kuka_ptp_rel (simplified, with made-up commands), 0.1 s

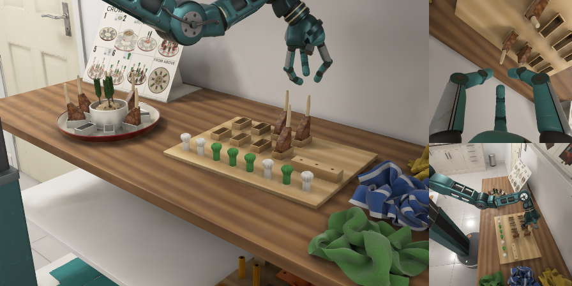R joints 11 51 58 -33 -79 -108, 692 -171 1050, 28 3 -96, -17 98 -2, 32, tips 0 -25 153, 21 12 152, -21 12 152. Torso joints 774. Base. Camera -402 -833 1415, 68 61 -40, 66 -75 -1

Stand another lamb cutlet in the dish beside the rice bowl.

PTP_REL {A1 0.20, A2 -0.16, A3 -1.11, A4 0.15, A5 1.42, A6 -0.32}
GRIP(32.4)
